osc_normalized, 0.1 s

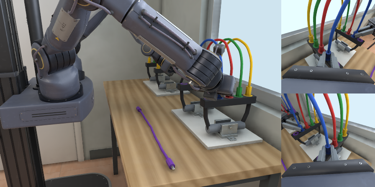R 575 -382 166, 61 61 -51, 70 -71 0, 15. L 575 -172 165, 61 -61 -50, -71 -70 0, 15. Base. Camera 185 -989 376, 20 93 -30, 98 -22 -1

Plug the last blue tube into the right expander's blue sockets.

[0.000, 0.000, 0.000, -0.004, 0.002, -0.001, 0.50, 0.000, 0.000, 0.000, 0.002, 0.003, 0.000, 0.50, 0.000, 0.000, 0.000]
